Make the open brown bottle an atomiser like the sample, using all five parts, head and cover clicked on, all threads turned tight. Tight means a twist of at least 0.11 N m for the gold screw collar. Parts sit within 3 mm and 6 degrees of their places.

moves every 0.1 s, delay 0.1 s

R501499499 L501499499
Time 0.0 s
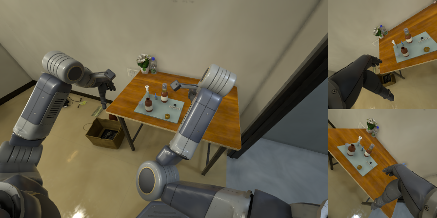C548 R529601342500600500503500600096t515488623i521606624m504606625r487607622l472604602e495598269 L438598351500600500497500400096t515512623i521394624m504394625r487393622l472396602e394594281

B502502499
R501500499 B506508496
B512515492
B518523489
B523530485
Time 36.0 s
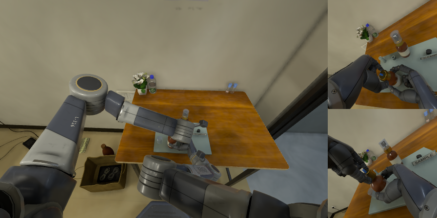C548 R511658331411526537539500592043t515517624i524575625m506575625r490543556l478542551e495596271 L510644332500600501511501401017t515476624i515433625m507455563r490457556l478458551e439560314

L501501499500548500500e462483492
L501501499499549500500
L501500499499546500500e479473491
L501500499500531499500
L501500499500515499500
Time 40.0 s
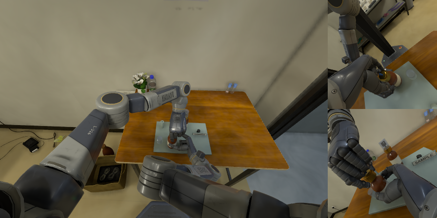C548 R511657331411526537539500592043t515517625i524575625m506575625r490543556l478542551e494596270 L510644331500600500511500599027t515482624i515425626m507457571r490459561l479460556e460576312

L500499499500489500500m499500503l500500502e492499502
L500500500500477500500
L499500501500464500500m500500501r500499501
L499500500500455499500r500499501l500501501e450506500
L499499500501452499500r500499501
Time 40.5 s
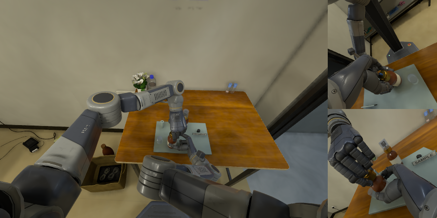C548 R511657331411526537539500592043t515517625i524575625m506575625r490543556l478542551e494596270 L510644331499600500478500597027t515482624i515425626m506457574r490461565l479460559e450577313

L500499500500451500500
Rt502525494i498488498m500489497 L500499500500451499500e449505488
L500499500500452499500
L499499499500452500500e461491488
L499499499500454500500e471476493
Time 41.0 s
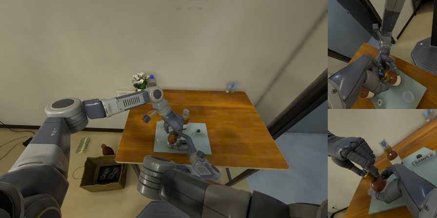C548 R511657331411526537539500592043t515517624i523575625m506575626r490543556l478542551e494596270 L510644332499600500405499531027t515482624i515425626m506457574r490460566l478461560e418578307

L500499499500464499500e484471498
L501500499500473499500
L500500500500476500500
L500499499500477500500e509464505
L501499498500478500500
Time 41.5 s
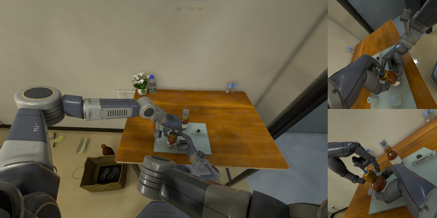C548 R511657331411526537539500592043t515517624i523575626m506575626r490543556l478542551e494596270 L510644332500600501403500476027t515482624i515425626m506457574r490460566l478461560e414565307

L501499498500478500500
L500500499500478499500e502504501
L500500500500477499500
L500500499500474500500
L500499499500464500500e510528503
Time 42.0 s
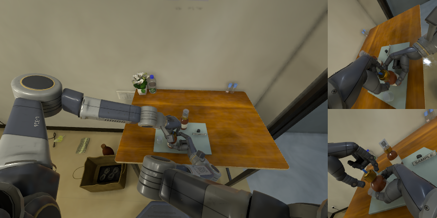C548 R511657331411526537539500592043t515517624i523575626m506575626r490543556l478542551e494596270 L510644332500600500421500438027t515482624i515425626m506457574r490460566l478461560e417560308

L500499500500455500500e523526507
L501499500500451500500
L501500499500451500500e542521509
L500499498500451501500
L500499498500451501500e547519503
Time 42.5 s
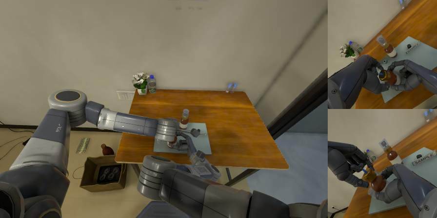C548 R511657331411526537539500592043t515517624i523575626m506575626r490543556l478542551e494596270 L509643332501600500492500400027t515482624i515425626m506457574r490460566l478461560e430574312

L500501497500450501500
L500501497500450501500e543515497
L500501497499451501500e541496499
L501500498500455500500t500495500i500505500e536488499
L501498499500464500500e526488499
